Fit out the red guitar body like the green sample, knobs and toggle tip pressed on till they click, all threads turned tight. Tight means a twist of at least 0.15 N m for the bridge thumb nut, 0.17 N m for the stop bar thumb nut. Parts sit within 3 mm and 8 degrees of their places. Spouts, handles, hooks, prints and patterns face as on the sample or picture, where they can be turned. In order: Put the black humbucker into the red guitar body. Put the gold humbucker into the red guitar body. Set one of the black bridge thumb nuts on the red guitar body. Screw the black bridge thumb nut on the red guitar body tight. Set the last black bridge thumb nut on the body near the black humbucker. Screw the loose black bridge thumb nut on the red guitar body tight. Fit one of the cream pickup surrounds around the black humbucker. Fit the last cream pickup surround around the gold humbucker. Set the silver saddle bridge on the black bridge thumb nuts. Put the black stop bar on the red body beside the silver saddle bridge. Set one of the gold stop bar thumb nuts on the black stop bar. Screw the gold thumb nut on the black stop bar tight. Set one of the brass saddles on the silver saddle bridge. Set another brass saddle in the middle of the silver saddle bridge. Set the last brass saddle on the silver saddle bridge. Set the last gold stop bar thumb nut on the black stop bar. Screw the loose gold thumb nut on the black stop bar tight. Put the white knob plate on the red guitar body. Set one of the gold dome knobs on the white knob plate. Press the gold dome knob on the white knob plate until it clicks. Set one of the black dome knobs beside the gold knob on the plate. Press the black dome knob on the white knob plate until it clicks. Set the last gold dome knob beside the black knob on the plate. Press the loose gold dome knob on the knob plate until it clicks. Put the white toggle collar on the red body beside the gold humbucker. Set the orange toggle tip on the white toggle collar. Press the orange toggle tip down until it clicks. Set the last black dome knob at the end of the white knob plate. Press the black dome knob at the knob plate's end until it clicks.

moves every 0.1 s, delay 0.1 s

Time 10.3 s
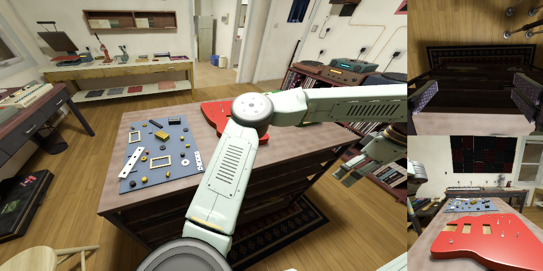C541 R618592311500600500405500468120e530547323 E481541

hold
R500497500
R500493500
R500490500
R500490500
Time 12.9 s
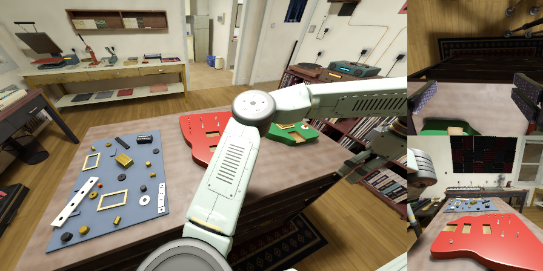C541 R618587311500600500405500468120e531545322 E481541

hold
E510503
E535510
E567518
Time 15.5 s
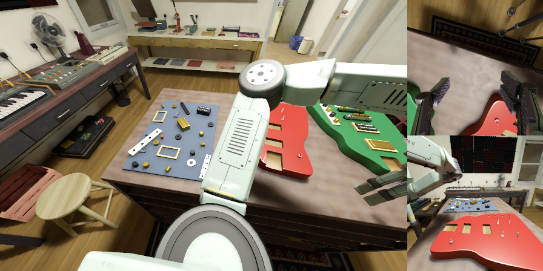C548 R610585283501600500401501483084e535541325 E508548

R463500537500490501467
R463500537500490501500
R462500539500489501500
R462500538500489501500
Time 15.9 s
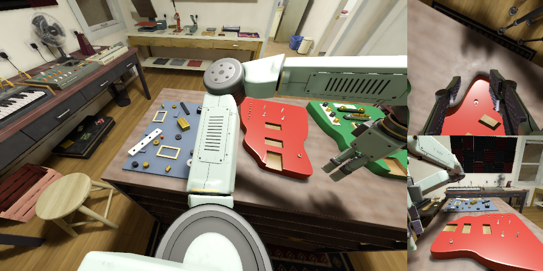C548 R595585299500600500405500469047e515542331 E508548

R463500537500490500500
R463500538500490500500
R463500538500490501500
R463500538500489501500
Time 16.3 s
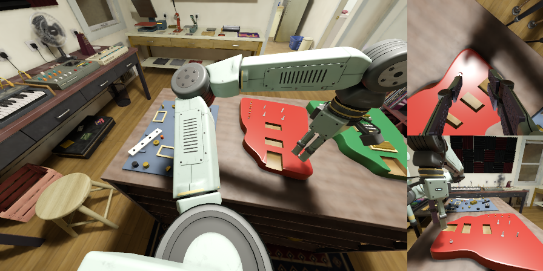C548 R579585315501600500411501455046e495546333 E508548

R463500537500489501500
R463500537500490501500
R462500538501490500500e462498487
R463500538501490500500e463491483
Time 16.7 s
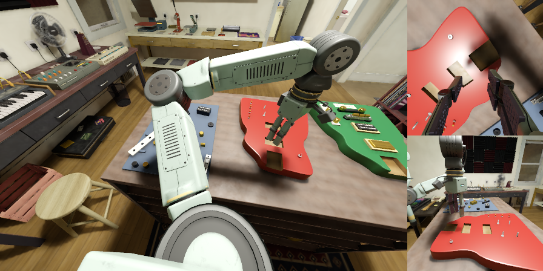C548 R563585331500600499419500442046e478549331 E508548

R463500537500490501500e469493484
R463500538500489501500
R463501538500489500500
R462500538501489500500
